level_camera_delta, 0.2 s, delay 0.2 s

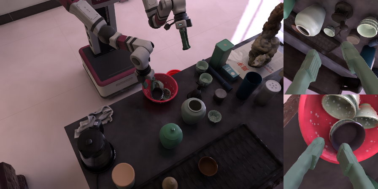R 38 917 643, 22 97 -6, 86 -22 -46, 22. L 221 776 785, 24 70 -67, 35 59 73, 35. Camera 1021, 0 84 54, 100 0 0

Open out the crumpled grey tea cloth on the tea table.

R445465459491486509500 L500500500
